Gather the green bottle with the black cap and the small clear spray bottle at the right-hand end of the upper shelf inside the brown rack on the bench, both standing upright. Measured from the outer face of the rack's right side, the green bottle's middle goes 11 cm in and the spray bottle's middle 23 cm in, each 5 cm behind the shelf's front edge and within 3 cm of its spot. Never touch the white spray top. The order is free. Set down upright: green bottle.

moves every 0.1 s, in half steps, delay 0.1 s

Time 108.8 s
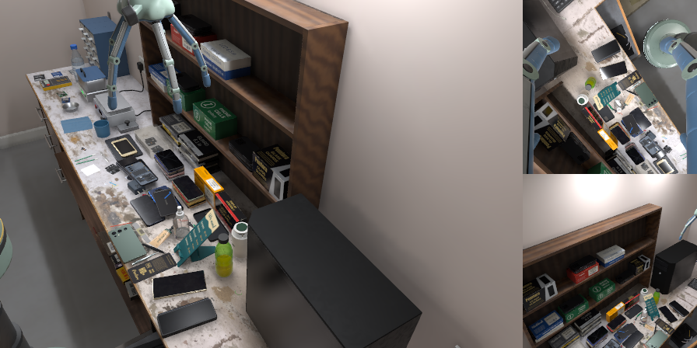C538 R453594436500600500444500583182t500400692i595469692m559581692r441581692l405469692e403521429

hold
R500508500500502498500t500506500i494502500m497495500r503495500l506502500
R500520502499506496500t500512500i489504500m493491500r507491500l511504500
R503538506499512492500t500511500i489503500m493491500r507491500l511503500
R503560508500518490500t500508500i490503500m494491500r506491500l510503500
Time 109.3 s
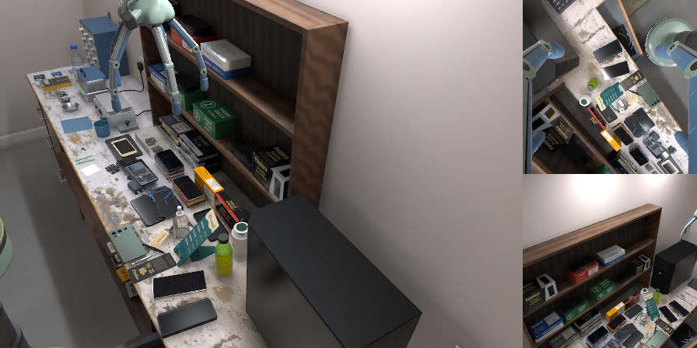C538 R453599436503600500448502586165t500412692i584473692m552572692r448572692l416473692e401520430

R505576507502524486500t500505500i490503500m494491500r506491500l510503500
R505590507501530482500t500505500i490503500m494491500r506491500l510503500
R507598507501532480500t500506500i490503500m494491500r506491500l510503500
R505600509503532479500t500508500i490503500m494491500r506491500l510503500
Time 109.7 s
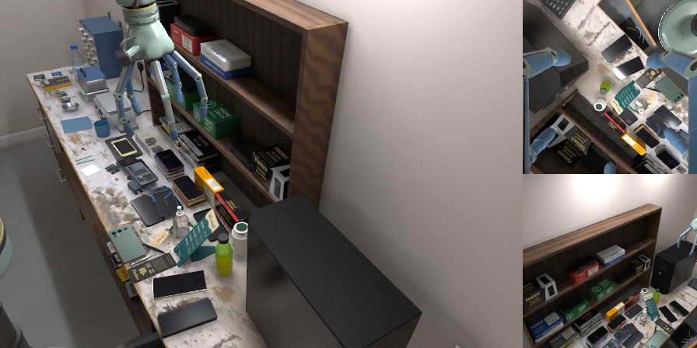C538 R456617438513599499467506594141t500420692i571477692m544560692r456560692l429477692e396522433

R507602509507530479500t500508500i490503500m494491500r506491500l511503500
R505602507509530478500t500509500i489503500m493491500r507491500l511503500
R505600507511532478500t500509500i490503500m494492500r506492500l510503500
R505600507511530480500t500509500i496501500m497496500r503496500l504501500
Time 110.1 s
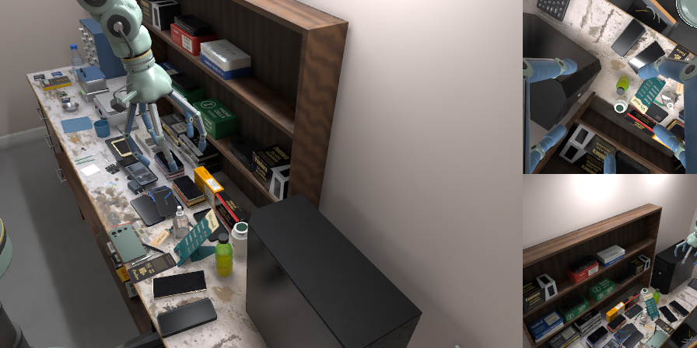C538 R458639440527596500490503599113t500432692i557481692m535548692r465548692l443481692e396530436

R507598507515528481500t500509500i497501500m498498500r502498500l503501500
R507598507517528481500t500499500i498501500m499498500r501498500l502501500
R507598507519528481500t500508499i483506498m490486498r510486498l517506498
R505596507524526482500t500502500i499500500m500500499r500499500l501500500
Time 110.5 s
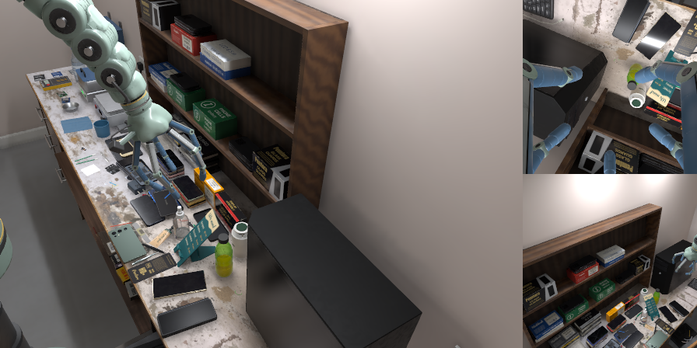C538 R460660442539592504510492599098t500438692i550484691m531542691r469542691l450484691e401543436

R509592507526524484500t500505500m503504500
R507594505528522488500t500502500m505506501
R507588505531520489500t500501500i503499500l497499500
R507584505531518493500m500501500
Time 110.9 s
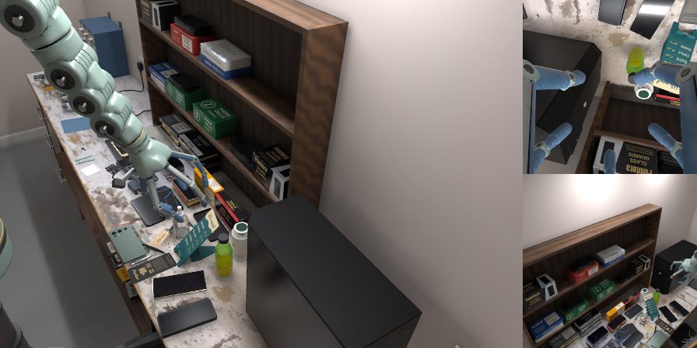C538 R462679444548586514524471593101t500443691i554483692m533546692r467546692l447483692e408562423

R509572503530516495500
R508556501526512496500e496584434
R506542501522508497500e490568449
R502540502520506499500e477566457
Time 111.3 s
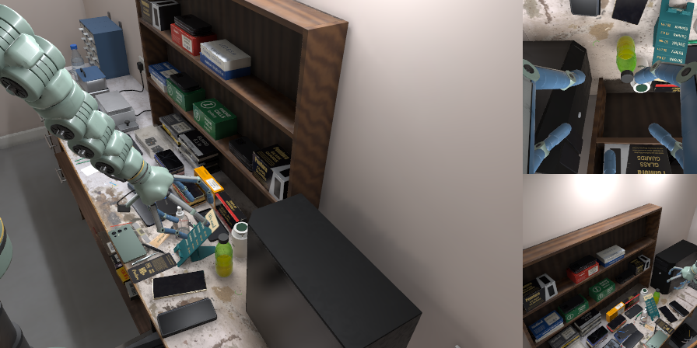C538 R464691445552582525532454583101t500443692i554482692m533546691r467546692l446482692e408579409

R502538500518506501500e475560469
R507532491514506500500e494542485
R505532495512504502500e518526499
R504534497514504502500
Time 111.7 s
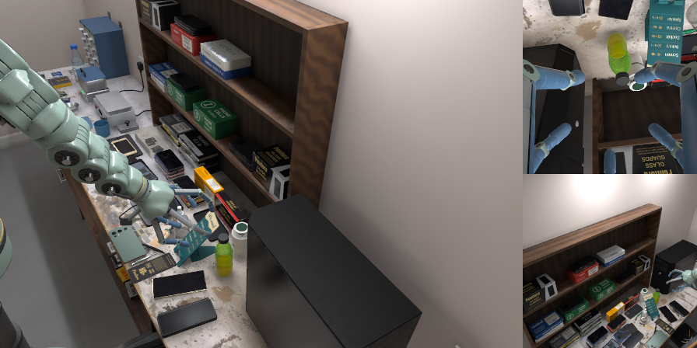C538 R465698445552579533535445576101t500443692i554482692m533546691r467546692l446482692e407588405

R504536501517506503500
R506546499524506509500
R506558499530506512500
R507554503530506512500
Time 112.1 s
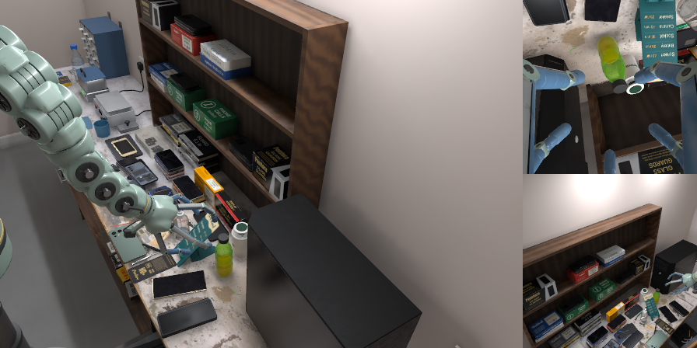C538 R466708446549576543541436565101t500443692i554482692m533546691r467546692l446482692e416597405

R503542504524506510500
R502528502515504508500
R506516499511502504500
hold
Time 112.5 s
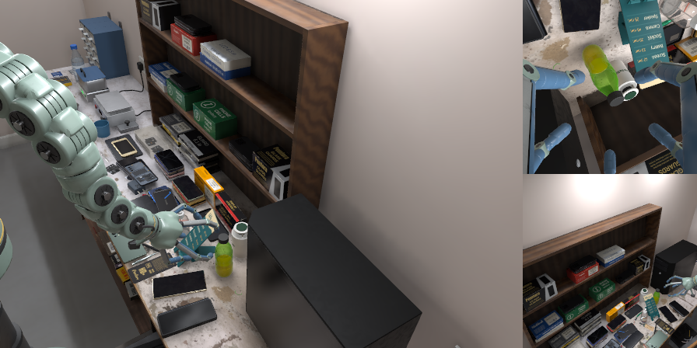C538 R466714447545572552547431555102t500443692i554482692m533546691r467546692l446482692e419606403

hold
hold
hold
hold
R500508500
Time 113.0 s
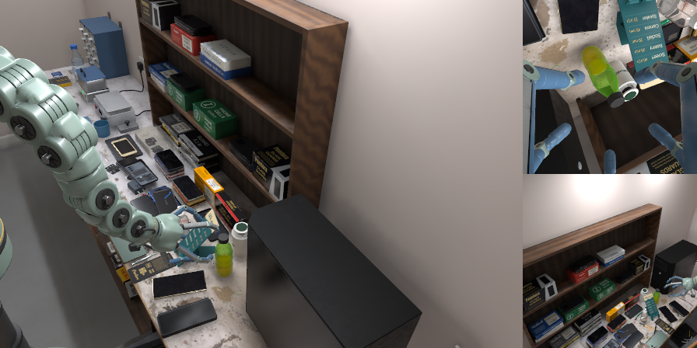C538 R466715447545572553547431554102t500443692i554482692m533546691r467546692l446482692e419607402

R500522500
R500528500
hold
hold
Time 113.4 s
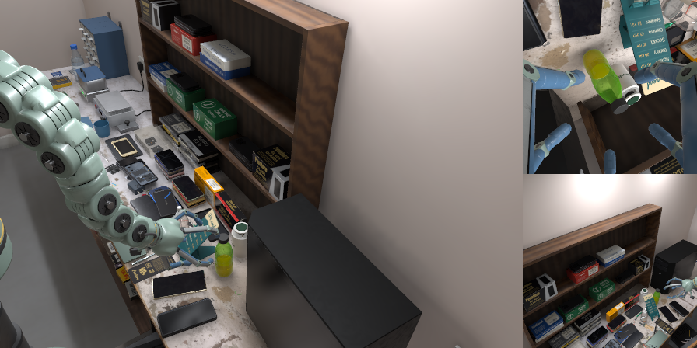C538 R466719447545572553547431554102t500443692i554482692m533546691r467546692l446482692e419611403

hold
hold
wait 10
R500498500
hold
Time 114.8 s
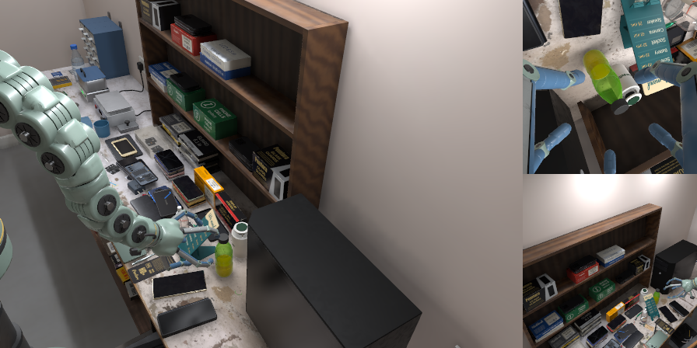C538 R466718447545572552547431554102t500443692i554482692m533546691r467546692l446482692e419611403

hold
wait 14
R505512503502500498500
R509526507504500497500
R512544512505500495500
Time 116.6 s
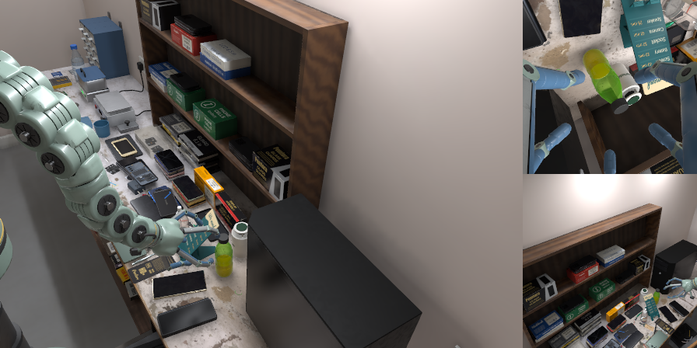C538 R467720448546571553547430554102t500443692i554482692m533546691r467546692l446482692e419614403

R517556516507502493500
R523562517507502491500
R521564515507502493500
R523556519507502493500
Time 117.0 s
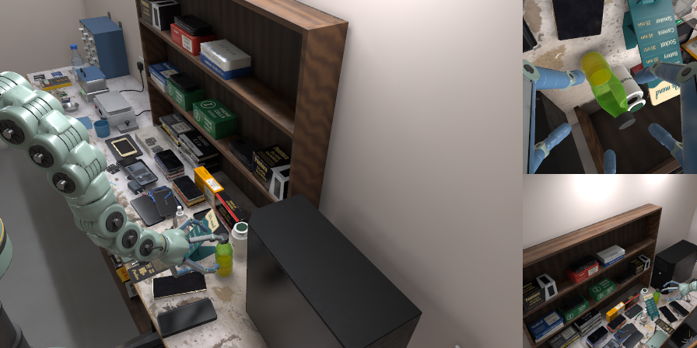C538 R471731451548567557544426551102t500443692i554482692m533546691r467546692l446482692e419631406

R523544521505502493500
R515526516
hold
hold
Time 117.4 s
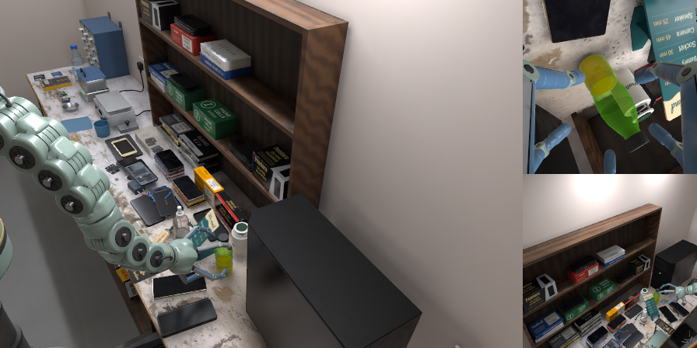C538 R475739455550564559542423548102t500443692i554482692m533546691r467546692l446482692e417640408

hold
hold
hold
R500498500e502498502
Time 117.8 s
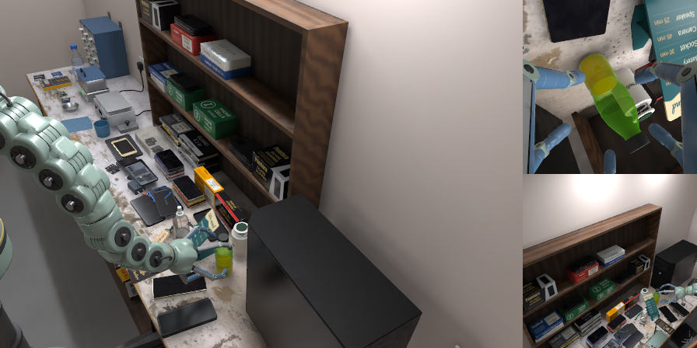C538 R475739455551564558542423548102t500443692i554482692m533546691r467546692l446482692e417640409

Re506496501
Re508496499
Re508498497
R502498500e508498497
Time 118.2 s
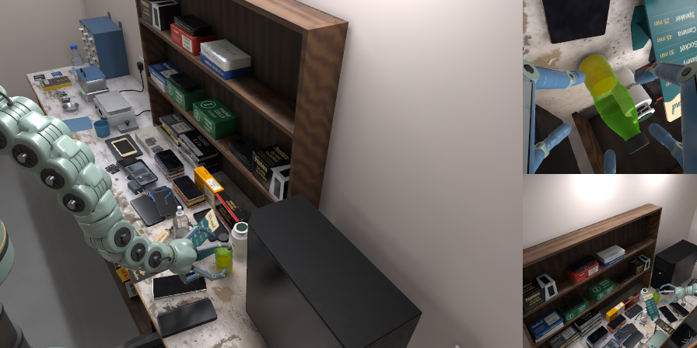C538 R475739455551563558542423548102t500443692i554482692m533546691r467546692l446482692e418639409

Re507498495
R498502500e505500495
Re505502495
R502500502
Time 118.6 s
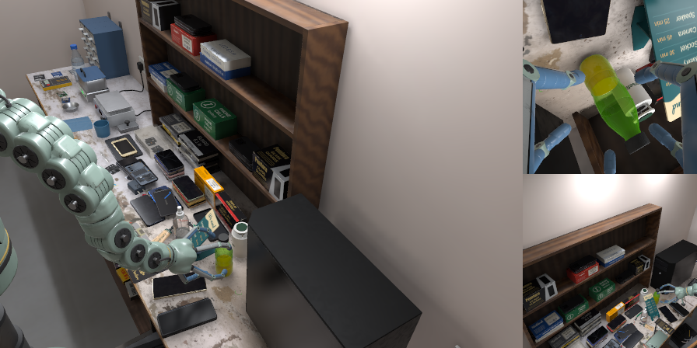C538 R475739455551563558542423548102t500443692i554482692m533546691r467546692l446482692e419639408

hold
hold
hold
hold
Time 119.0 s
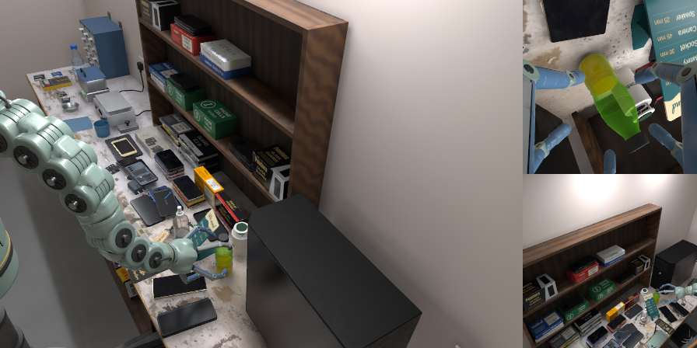C538 R475739455551564558542423548102t500443692i554482692m533546691r467546692l446482692e420639408

hold
R510510511
R519522521t500503500i497501500m498498500r502498500l503501500
R525526529t500505500i495502500m497496500r503496500l505502500
R524522527500502498500t500505500m497496500
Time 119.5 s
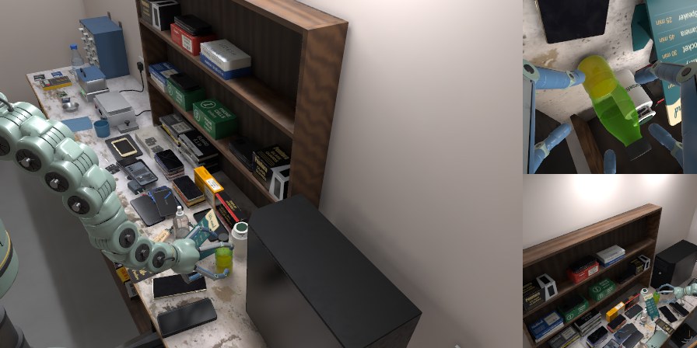C538 R478742458550564559542423548098t500444692i552483692m533545691r468544692l448483692e420643411

R520520523t500505500i495502500m497496500r503496500l505502500
R517516518t500505500i495502500m497496500r503496500l505502500
R509510509t500505500i495502500m497496500r503496500l505502500
Rt500505500i495502500m497496500r503496500l505502500
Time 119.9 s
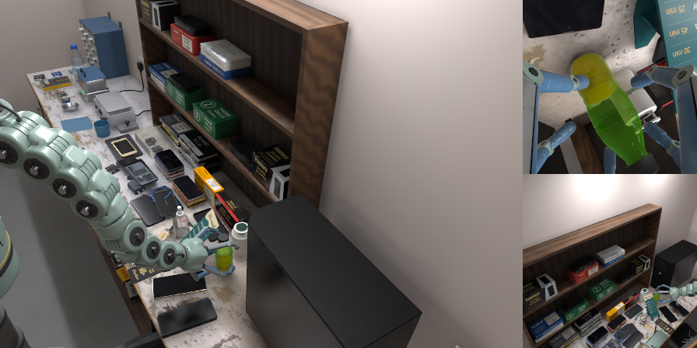C538 R481746462551563559542423548085t500451692i546485692m529540691r472539692l454485692e420648414

R500500502t500505500i495502500m497496500r503496500l505502500
Rt500505500i495502500m497496500r503496500l505502500
R498500502t500505500i495502500m497496500r503495500l505502500
Rt500500499i495502500m497496500r503495500l505502500
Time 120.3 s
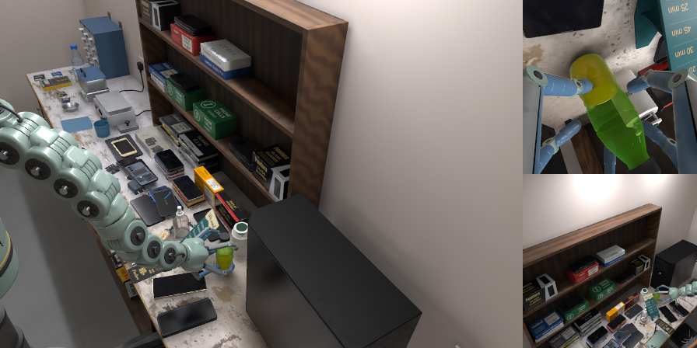C538 R481746463551563558542423548073t500457692i540487692m525535692r475534692l460487692e420648415

Ri495502500m497496500r503495500l505502500
R500502500t500498500i495502500m500499500r501499500l505502500
R498502500i495502500l505502500
Ri495502500l505502500
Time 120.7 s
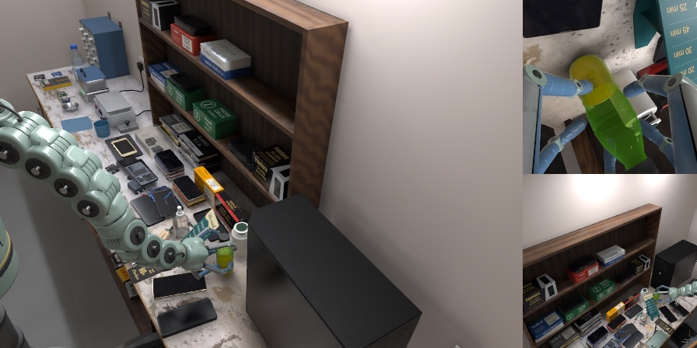C538 R481746463551563558541423548070t500456691i533489692m524533692r477532692l467489692e420648415

R500500500i495502500l505502500
Ri495502500l505502500
Rt500501499i498501499m499498499r502498499l502501499
Rt500507499i490503497m494491498r507490498l510503497
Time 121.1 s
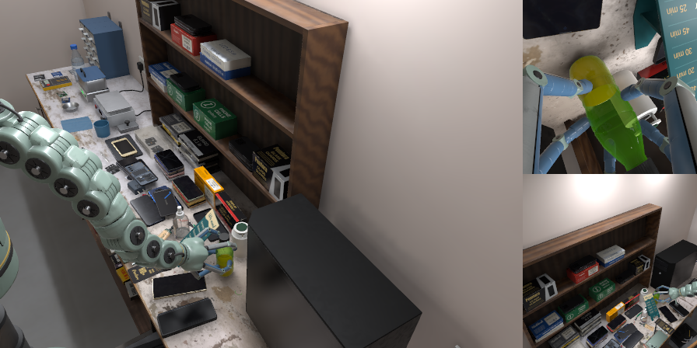C538 R481746463551563558542423548071t500456691i529490692m524533692r477532692l471491692e420648415

Rt500513498i482506494m489484496r512484495l518506494
R500500500502500500500t500516497i477508492m486481494r515480493l523507492
Rt500513497
hold
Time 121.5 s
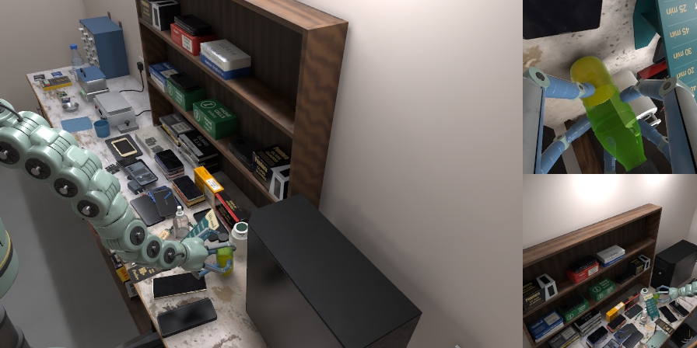C538 R481746463551563559542422547061t500462690i526491691m522530691r479529691l474491691e420648415

R500492500498500500500
R500480500496500503500
R502458502495500505500r513482494
R503434504493502507500r513482494l521507492
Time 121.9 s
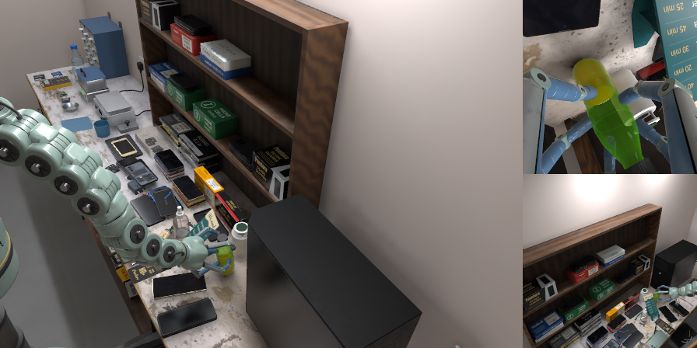C538 R481742463550565557543424549058t500465690i525492691m521528690r480528691l475492691e421642416

R503414508493506507500m488485495
R504400512495512507500m488485495l521507492
R504394514497518505500m488485495l520508492
R505390517498520502500
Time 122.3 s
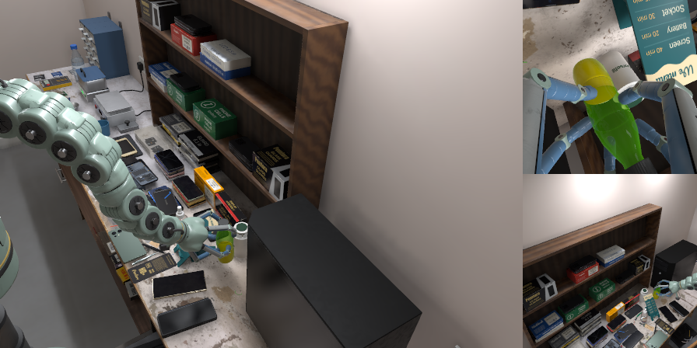C538 R482725464552569550549428548058t500465690i525492691m521528690r480528691l475492691e423618421

R505388519500522500500
R507388519500524500500i481507493m488485496l520508493
R505390519500524502500i481507493m487485495l520508493
R505388519500522502500i481507493m487485495l520508493
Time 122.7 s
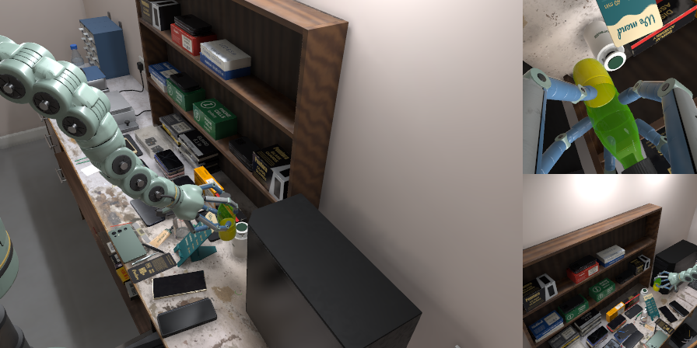C538 R483702467560569540557428539057t500465690i525492691m520528690r480528691l475492691e417596427

R503388518500518502500i481508493m487485495l520508493
R505388519500516500500i481508492m487486495l520508492
R507388519500514500500i481508492m487486495l520509492
R505390517500512502500i481508492m487486495l520509492
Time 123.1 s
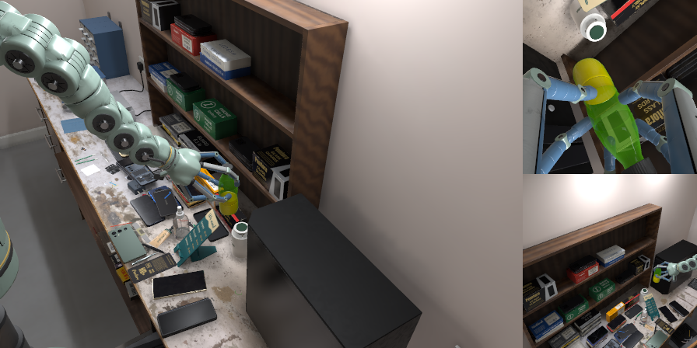C538 R484679470565569532562428531057t500465690i525492691m520528690r480528691l475492691e411576433

R508386515500510500500i481508493m487486495l520509493
R506388515500508500500i481508493m487486495l520509493
R508388515502506500500i481508493m487486495l520509493
R506388515500504500500i481508493m487486495l520509492
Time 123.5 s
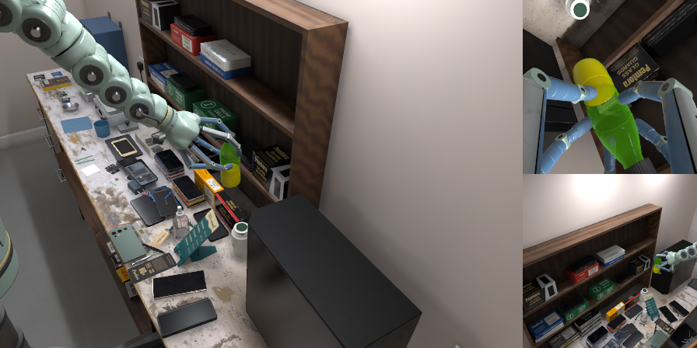C538 R485656473566570527564428527057t500465690i525492691m520528690r480528691l475492691e402557439

R508386515500502500500i481508493m487486495l520509492
R508388515i481508493m486486495l520510492
R515388516i481508493m486486495l520510492
R519394517i481508493m486486495l520510492
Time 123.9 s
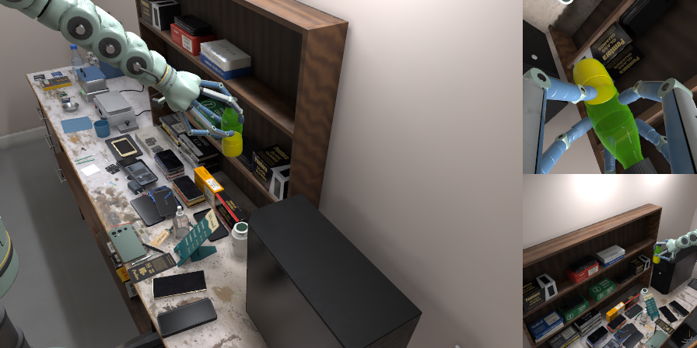C538 R487632476567570527565428526057t500465690i525492691m520528690r480528691l475492691e395544440

R527402520i481508493m486486495l520510492
R531420519t500507498i482508493m486486495l520510492
R533440515i482508493m486486495r514482493l520510492
R528462514i482508493m486486495l520510492
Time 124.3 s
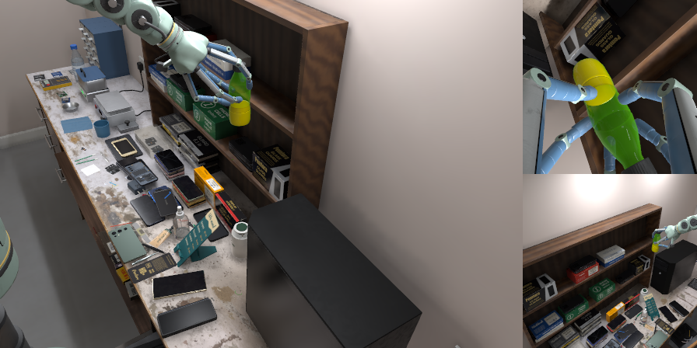C538 R493613480566570527565429526057t500465690i525492691m520528690r480528691l475492691e395538442

R517484507i482508493m486486495l520510492
Ri482508493m486486495l520510492
Ri482508493m486486495l520510492
Ri482508493m486486495l520510492
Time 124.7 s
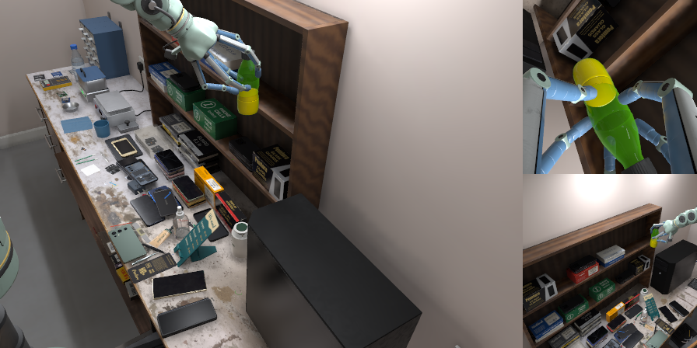C538 R496610481566570527565428526057t500465690i525492691m520528690r480528691l475492691e397539443

Rt500507499i482509493m486486495l520510492
R502500502i482509493m486486495l520511492
R511500504i482509493m485486495l520511492
R524502510i482509493m485486495l520511492
